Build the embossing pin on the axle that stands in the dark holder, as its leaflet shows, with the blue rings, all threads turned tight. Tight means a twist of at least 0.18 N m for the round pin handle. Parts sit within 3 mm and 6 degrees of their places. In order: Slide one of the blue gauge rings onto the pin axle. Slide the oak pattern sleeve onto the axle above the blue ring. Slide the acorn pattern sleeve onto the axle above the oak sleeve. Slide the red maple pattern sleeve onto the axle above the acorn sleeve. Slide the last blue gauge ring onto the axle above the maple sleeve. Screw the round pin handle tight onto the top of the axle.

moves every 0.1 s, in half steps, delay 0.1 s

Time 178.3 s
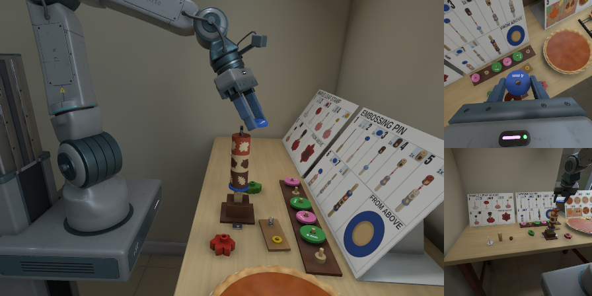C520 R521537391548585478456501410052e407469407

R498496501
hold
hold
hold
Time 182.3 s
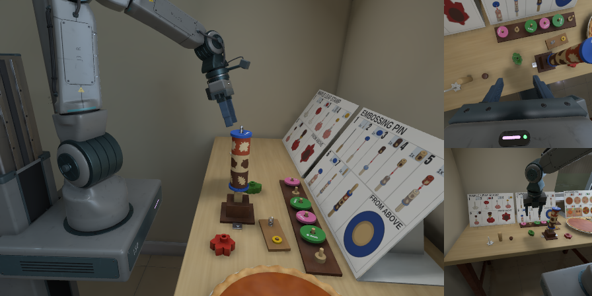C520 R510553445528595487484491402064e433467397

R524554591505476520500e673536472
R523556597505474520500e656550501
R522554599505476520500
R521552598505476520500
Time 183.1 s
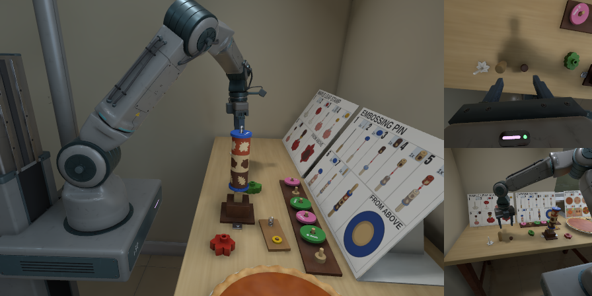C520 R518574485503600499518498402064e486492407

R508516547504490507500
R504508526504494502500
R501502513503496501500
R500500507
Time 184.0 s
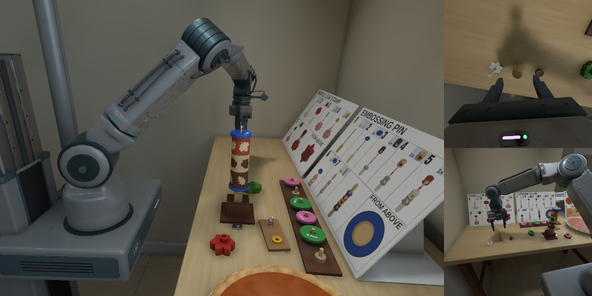C520 R519577493499600501524501403064e491497412

R500532500
R501544502
R501544502
R500546500
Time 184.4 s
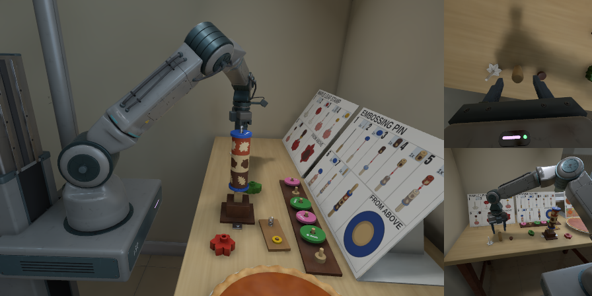C520 R520585493499600501524501403064e493500413

R500544500
R500538500
R500530500
R499518498
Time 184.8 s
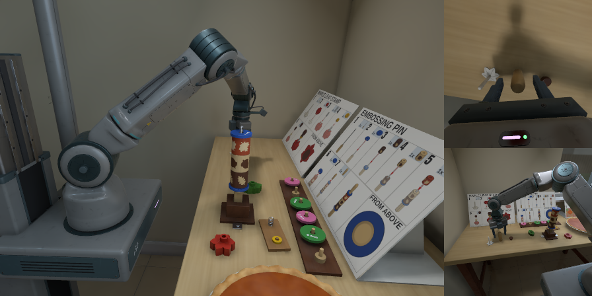C520 R520593493499600501524501403064e495503414

hold
hold
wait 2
R500498500500500500460
R500498500500500500460
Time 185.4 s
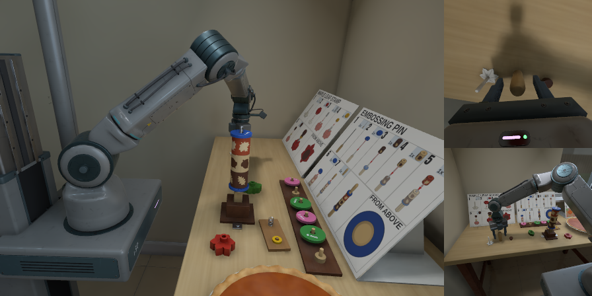C520 R520594493499600501524501403064e495503414

R500500500500500500460
R500500500500500500485
hold
hold
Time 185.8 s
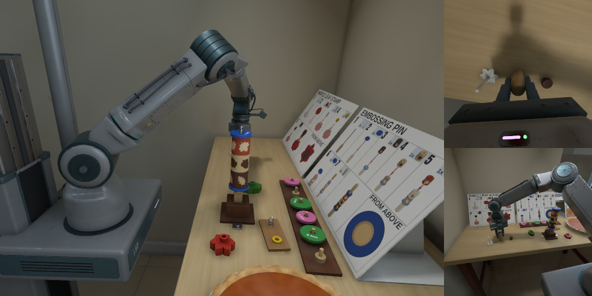C520 R520594493499600501524501403028e495503414

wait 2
R500478500
R499454498
R498432485500498500500
R496424467500496500500
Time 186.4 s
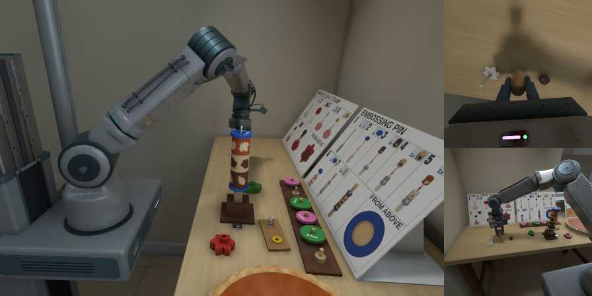C520 R519587493500600501524501403028e494501414

R494426440500494500500
R491436421501492502500e468454426
R491442409501490502500
R491444406498488501500
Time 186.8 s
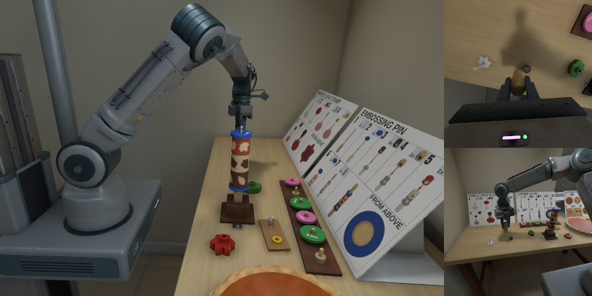C520 R518571477500600502530502405028e485489398

R488442406498488501500
R490442408498490501500
R491442406500490500500
R491444406500488500500
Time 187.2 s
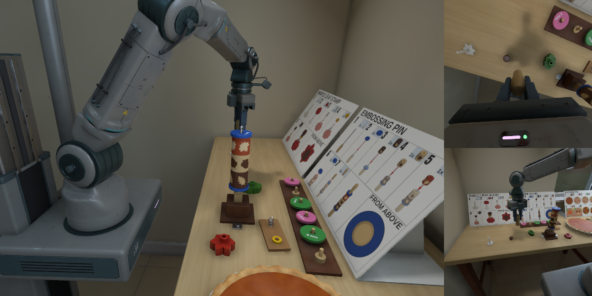C520 R516559458500600502538502407028e471480383

R488444406498488501500e432472444
R490444408498488501500
R490444408498488501500e445490438
R488444409498488501500e473514411
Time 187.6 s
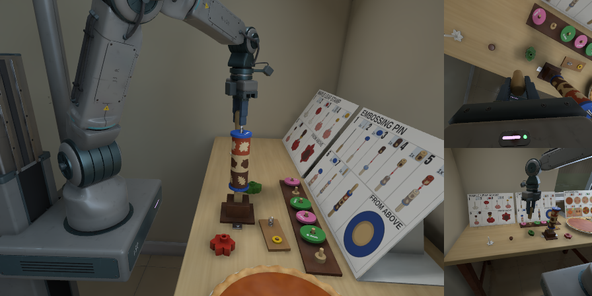C520 R514549440500600502545501411028e460475375

R491442406500488500500e491530395
R493442405500490500500e501542391
R490442408500490500500e492538408
R489446410499490503500
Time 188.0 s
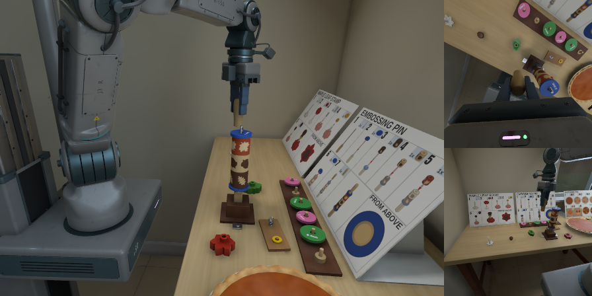C520 R511535418501600502553501415028e455482350

R491454425499492503500
R495466442498494501500
R498478463
R499488479500498500500
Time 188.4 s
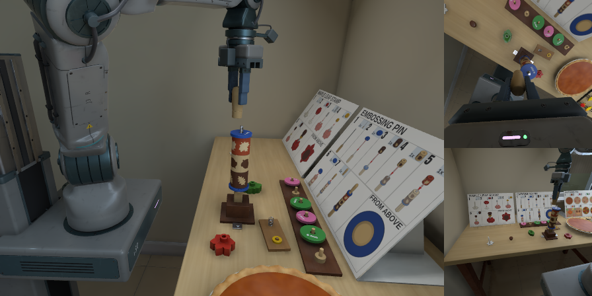C520 R510527405500600501557501418028e451485342

R499494491
R500496496
hold
hold
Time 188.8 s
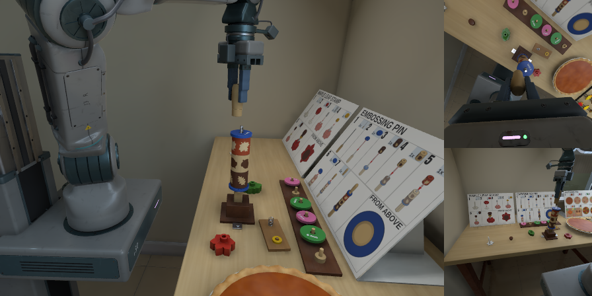C520 R510527404500600501558501418028e450486341

hold
R509504485
R515508472
R514512470
R507516481
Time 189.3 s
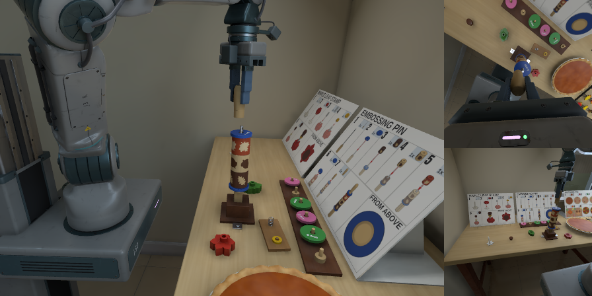C520 R512528400500600502558501418028e451487338

R503518493
R502518499
R500518500
R500518500
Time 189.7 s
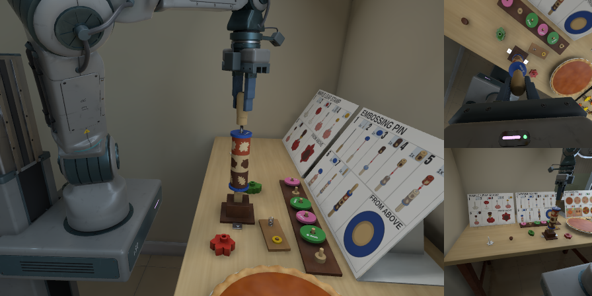C520 R513531399500600501558501418028e451488337

R500518500
R500518500e508510490
R500512500e508510490
hold
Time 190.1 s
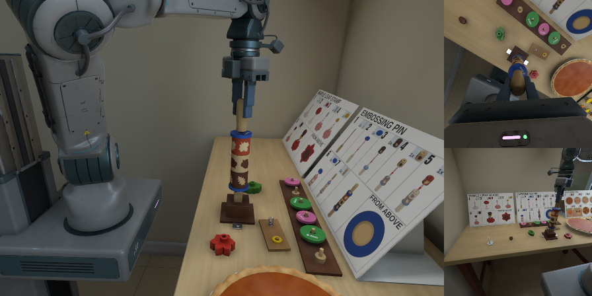C520 R512535399500600501557501418028e452490336

hold
R500504500500534500500
R500504500500570500500
R500504500500596500500
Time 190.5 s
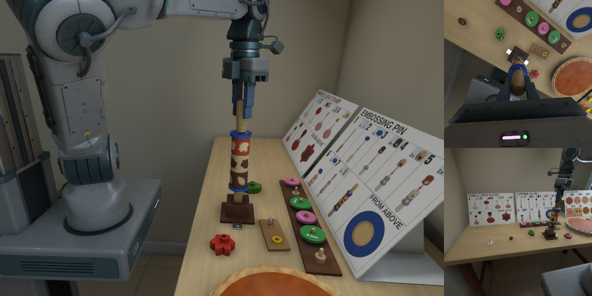C520 R513535399500600501550501414028e451489336

R500504500500608500500e442446562
R501504497500616500500
R500504500498618501500
R500504500498620501500e452454586
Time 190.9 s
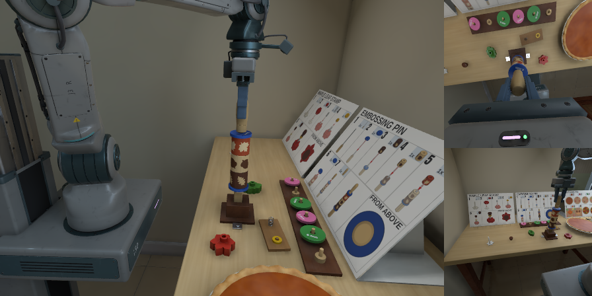C520 R513535399500600502468502405028e438476352

R502504499498620501500
R499504498498618501500e464466586
R499504498498618501500
R499504498498618501500e480482569
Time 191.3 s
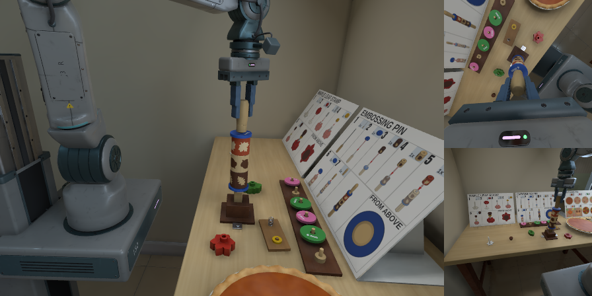C520 R513535399500600502408501462028e430469368

R500504500498618501500
R500504500499618503500
R500504500499618503500e494494539
R499504498498618501500
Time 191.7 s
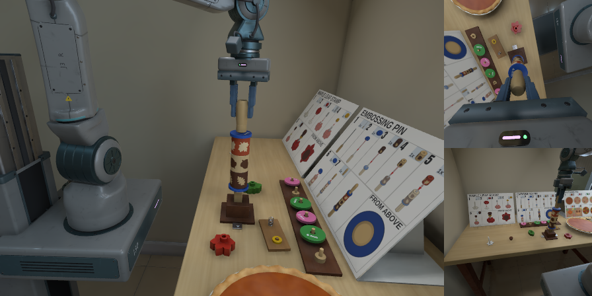C520 R513535400501600502406500535028e428468376

R499504498498618501500
R499504498499618503500e499496524
R500504500499620503500
R500504500498620501500
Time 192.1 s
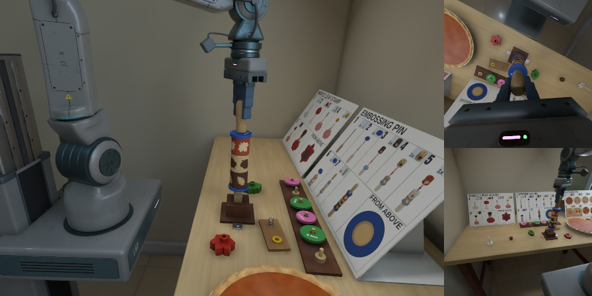C520 R513535399500600502474498597028e427467381

R499504498498618501500
R499504498498618501500
R500504500498618501500
R500504500498618501500
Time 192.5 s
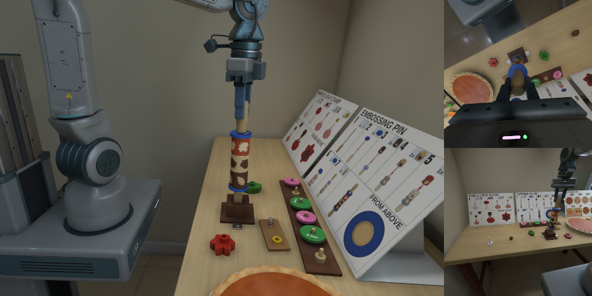C520 R513535400501600502547498588028e427467382

R499504498498618501500
R499504498498618501500
R499504498499618503500
R499504498499618503500e503500498
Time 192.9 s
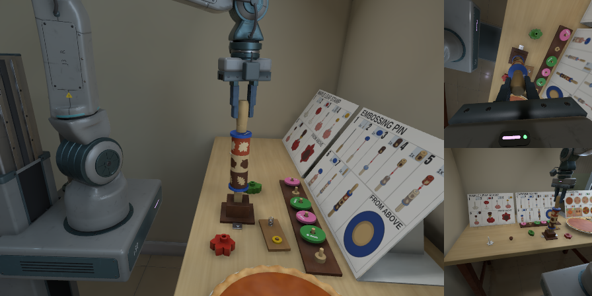C520 R513535400501600502599499512028e427467382

R500504500498618501500
R497504499498618501500
R499504498499616503500
R499504498499602503500
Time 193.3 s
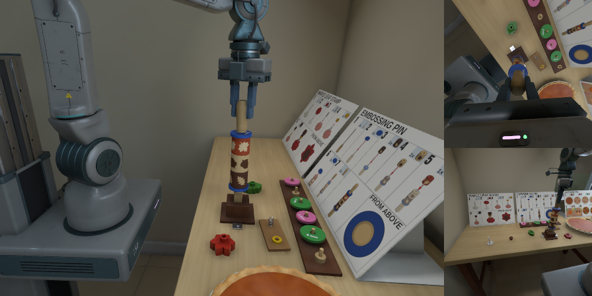C520 R513535400501600502581500442028e427467382

R500504500499580503500
R498504501498546501500
R498504501498518501500
R499504498
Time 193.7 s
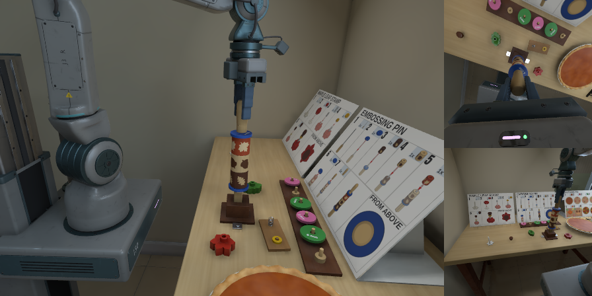C520 R513535400501600502537501407028e427467382

hold
R500504500499500503510
hold
hold
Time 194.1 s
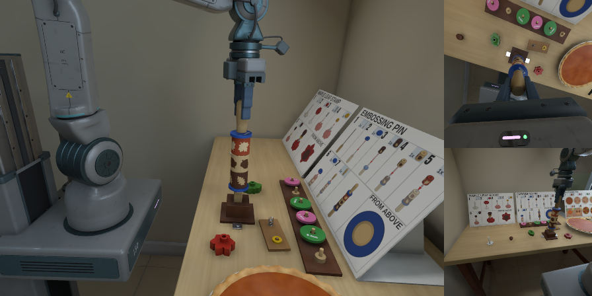C520 R513536400500600502536501407038e427467383

hold
R499500498500496500500
R500500500500468500500e498500501
R500500500500434500500
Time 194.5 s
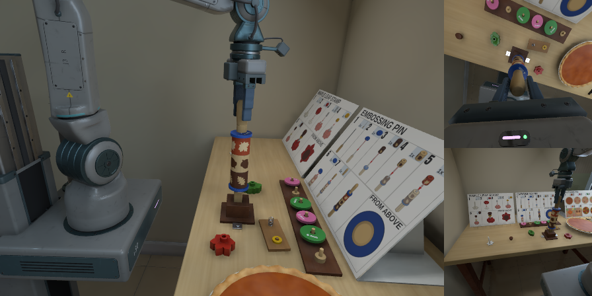C520 R513536399500600501537501407038e427467383

R500500500500406500500
R500500500502390499500e500500493
R499500498502384499500
R500500500500384500500
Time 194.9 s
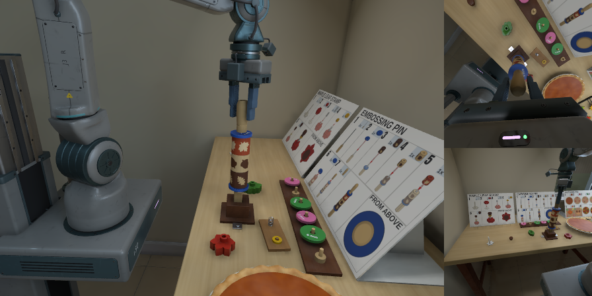C520 R513536399500600501584501446038e427467382

R500500500500382500500e503502489
R500500500500382500500
R500500500500384500500
R502500499500384500500e506504475
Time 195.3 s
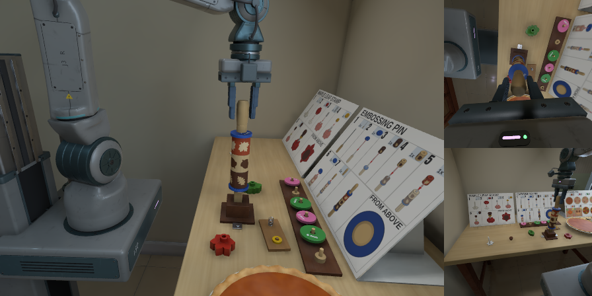C520 R513536400500600501596499528038e428467379

R500500500501382502500
R499498498500382500500e511508458
R499500498502384499500
R499500498500384500500
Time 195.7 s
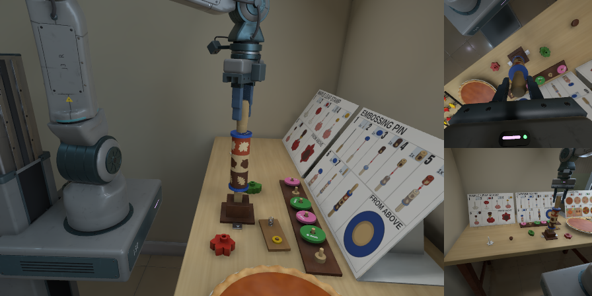C520 R513536399500600501532499595038e430469368

R500500500500382500500e530526427
R503500501500382500500
R500500500500384500500
R500500500500384500500
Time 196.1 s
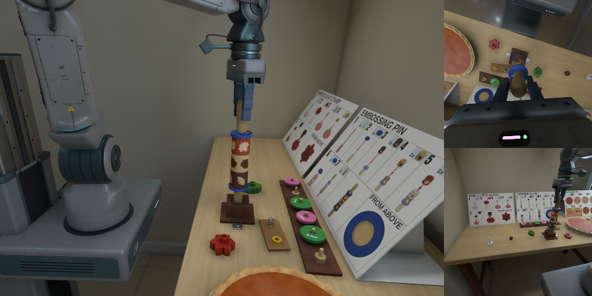C520 R513536399500600501449499586038e438476352

R500500500500384500500
R500500500500384500500
R502500499500384500500
R500500500500384500500
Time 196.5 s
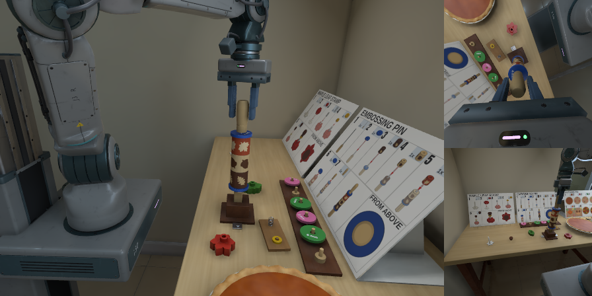C520 R513536399500600501404500529038e446485340

R500500500500384500500
R499502498500384500500e550552467
R499502498500384500500e524526485
R500500500500384500500e507508496
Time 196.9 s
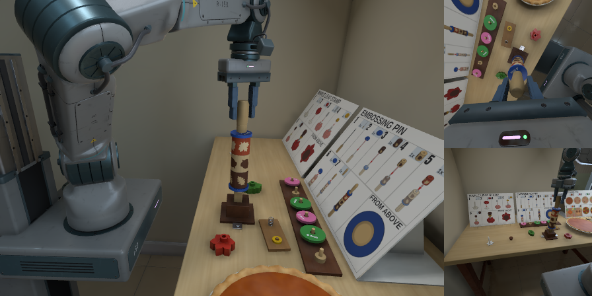C520 R513536398500600501415500447038e459497331

R500500500499382498500e498500501
R502500499500382500500e499502498
R499500498500384500500e497498499
R498500501500386500500e515514493
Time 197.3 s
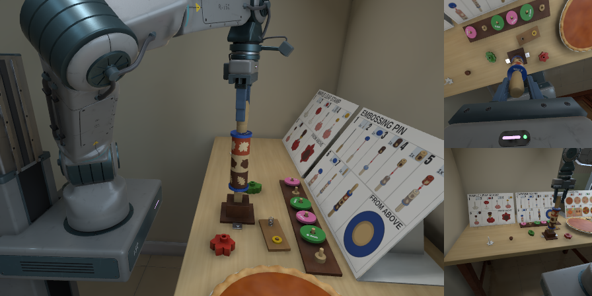C520 R513536398500600501485501401038e459498330

R498500501500400500500
R503500501500422500500
R502500499500456500500
R500500500500484500500
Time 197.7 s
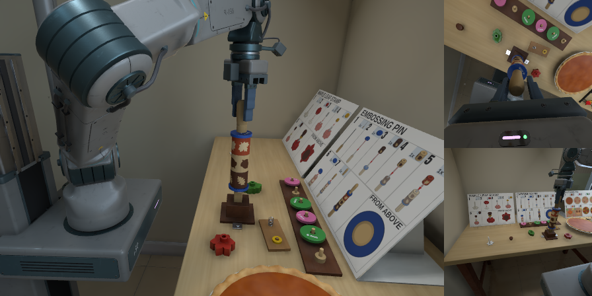C520 R513536398500600501554501416038e465504328

R498500501
hold
R500500500500500500462
hold
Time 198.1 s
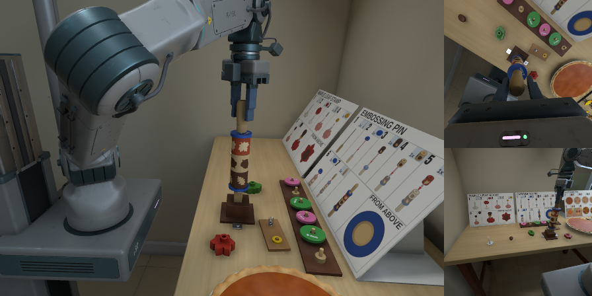C520 R512536398500600501560501420038e466505328

hold
hold
R500500500500506500500
R500500500500534500500
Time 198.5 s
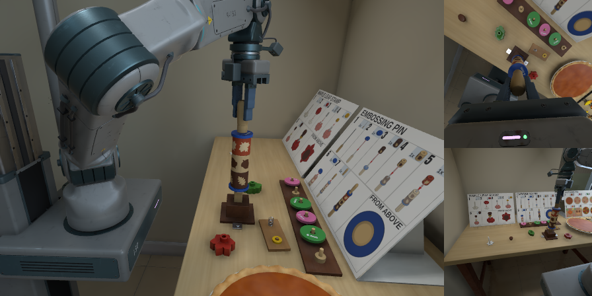C520 R513536398500600501560501420028e466505328

R500500500500568500500
R498500501500594500500
R500500500500610500500
R500500500500616500500
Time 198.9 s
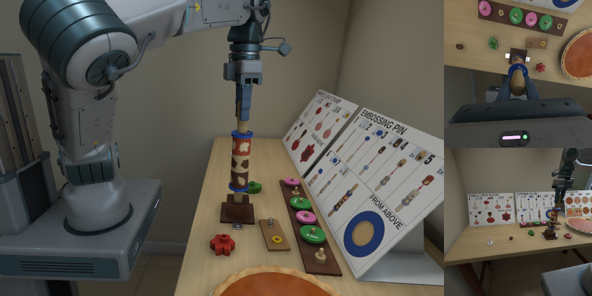C520 R513536399500600502500502400028e456494332

R500500500498618501500
R500500500498618501500e434434565
R499500498498618501500
R499500498498618501500
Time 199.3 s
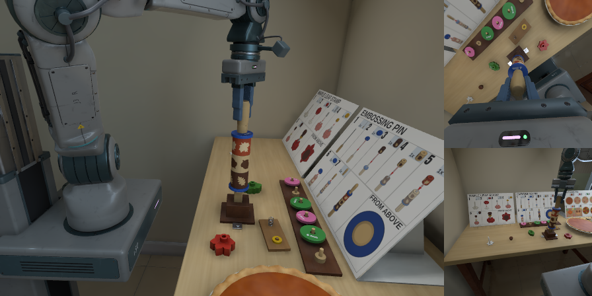C520 R513536399500600503431502427028e446484340

R499500498497616502500
R500500500497618502500e455452590
R500500500497618502500
R499500498498618501500
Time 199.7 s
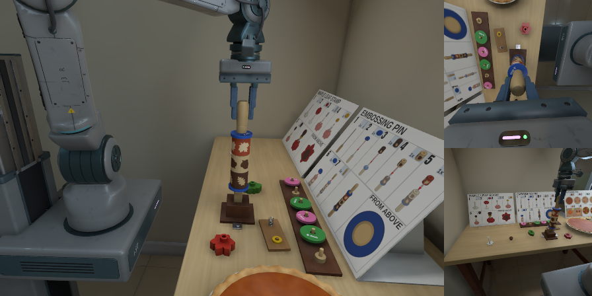C520 R513536399500600502400500505028e435474357

R499500498498616501500e473476578
R499500498498616501500
R500500500498618501500
R500500500498618501500
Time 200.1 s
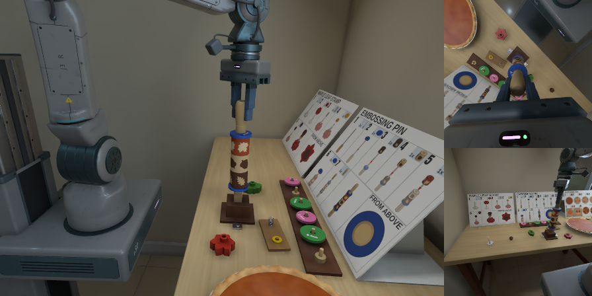C520 R513536399500600502447499585028e429468375

R500500500498618501500e493494535
R500500500498618501500
R499500498498618501500
R499500498498618501500e496496519
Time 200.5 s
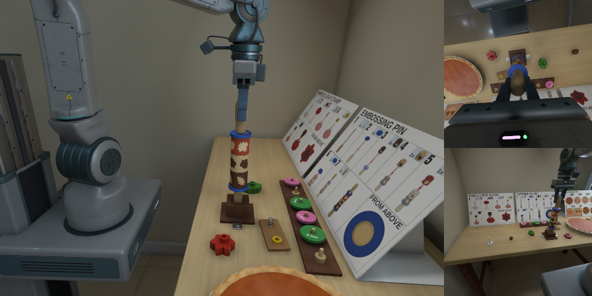C520 R513536399500600502530498595028e428467380

R499500498498618501500
R500500500497618502500
R499500498497618502500
R499500498497618502500
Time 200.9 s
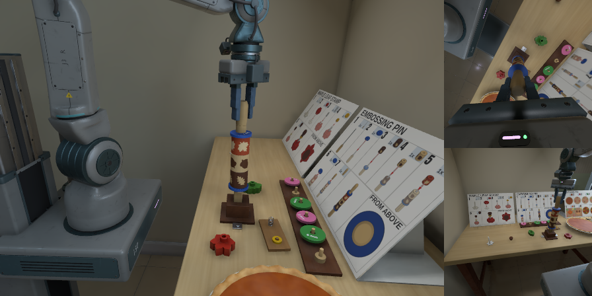C520 R513536399500600502587499549028e427467382

R499500498498618501500
R500500500498618501500
R500500500498618501500
R500500500498618501500
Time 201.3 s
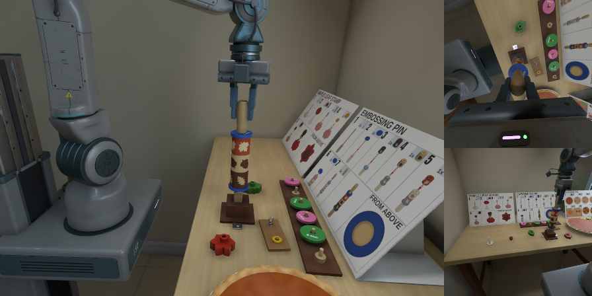C520 R513536399500600502594500466028e427467382

R499500498498616501500
R499500498498600501500
R499500498498580501500
R500500500498546501500
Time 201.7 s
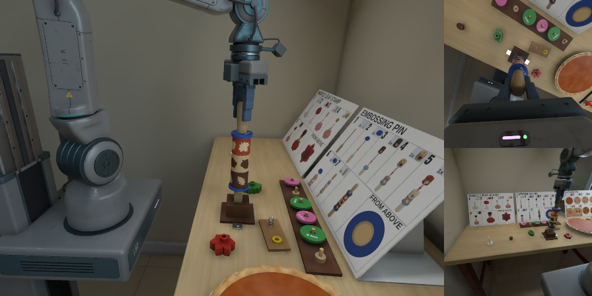C520 R513536399500600502538502407028e427467383

hold
R500500500498502501500
hold
R499500498500500500510
hold
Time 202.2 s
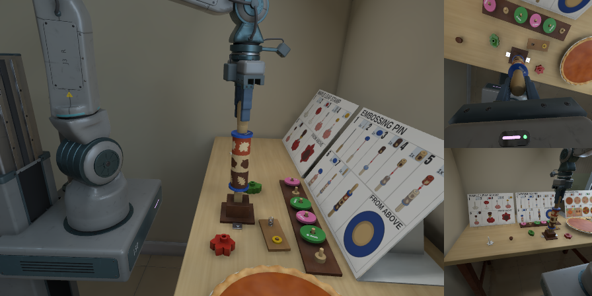C520 R513536399500600502531502405028e427467383

hold
R500500500498500501500
R500500500498494501500
R500500500500466500500
